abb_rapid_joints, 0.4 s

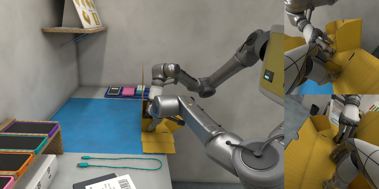R joints 21 35 -18 117 65 -86 -29, 552 -193 869, 2 1 -100, 29 96 1, 64, tips 12 11 134, 25 92 135, 5 91 136, -11 93 131. L joints 48 34 -63 109 59 -42 -27, 588 -57 874, 33 -23 -91, 12 97 -20, 0, tips 18 -44 134, 26 -58 136, 6 -57 134, -11 -57 131. Torso joints 745. Base. Camera 633 731 1316, -1 -94 -34, -100 0 3
T_ROB_R: MoveAbsJ [21.3,34.5,-17.6,117.0,64.5,-86.2,-28.6], vmax, fine, tool0;
T_ROB_R: g_MoveTo 64.5;
T_ROB_R: Set_thumb [12.1,11.1,134.3];
T_ROB_R: Set_index [24.9,92.3,135.0];
T_ROB_R: Set_middle [4.8,91.2,136.2];
T_ROB_R: Set_ring [-11.2,92.9,131.3];
T_ROB_L: MoveAbsJ [48.0,34.5,-62.5,108.6,58.8,-42.2,-27.2], vmax, fine, tool0;
T_ROB_L: g_MoveTo 0.0;
T_ROB_L: Set_thumb [17.5,-44.1,133.6];
T_ROB_L: Set_index [26.3,-58.0,135.8];
T_ROB_L: Set_middle [5.6,-57.3,134.5];
T_ROB_L: Set_ring [-10.7,-56.6,130.7];
Set_torso [744.9];
Set_base [0.0,0.0,0.0];

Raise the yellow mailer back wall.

T_ROB_R: MoveAbsJ [21.3,34.6,-17.6,117.1,64.7,-86.3,-28.5], vmax, fine, tool0;
T_ROB_R: g_MoveTo 66.7;
T_ROB_R: Set_thumb [11.9,9.1,133.8];
T_ROB_R: Set_index [24.9,92.1,135.0];
T_ROB_R: Set_middle [6.1,92.4,135.3];
T_ROB_R: Set_ring [-11.2,93.3,131.3];
T_ROB_L: MoveAbsJ [47.9,34.3,-62.8,108.1,59.3,-42.0,-27.7], vmax, fine, tool0;
T_ROB_L: Set_thumb [16.2,-66.1,124.5];
T_ROB_L: Set_index [21.4,-40.1,127.6];
T_ROB_L: Set_middle [5.6,-53.0,132.9];
T_ROB_L: Set_ring [-10.7,-54.2,129.8];
Set_base [-0.2,-0.1,0.0];
